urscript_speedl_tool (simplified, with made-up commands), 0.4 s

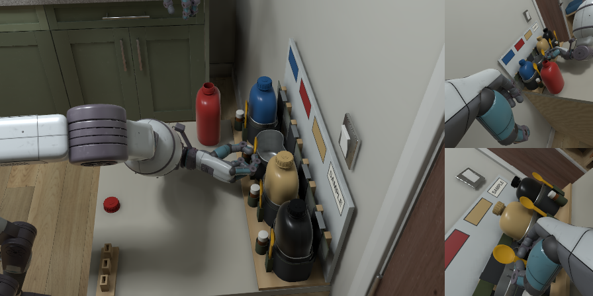R 108 997 977, 90 0 43, 43 10 -90, 0, tips 25 42 134, 27 68 136, 9 56 79. L -128 819 1458, 12 99 -9, -79 15 60, 52, tips 21 -22 153, 34 -94 155, 9 -95 154. Base. Camera 1102, 1 70 71, 100 -1 0

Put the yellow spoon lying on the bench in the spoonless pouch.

right: speedl(in_tool([0.000, 0.000, 0.000, 0.00, 0.00, 0.00]), a=5)
right: rq_move(250)
right: set_thumb([-0.002, -0.015, 0.006])
right: set_index([0.000, 0.011, 0.001])
right: set_middle([0.000, 0.000, 0.000])
left: speedl(in_tool([0.000, 0.000, 0.000, 0.00, 0.00, 0.00]), a=5)
left: rq_move(142)
left: set_thumb([0.000, 0.000, 0.000])
left: set_index([0.000, 0.000, 0.000])
left: set_middle([0.000, 0.000, 0.000])
set_base([0.000, 0.000, 0.000])
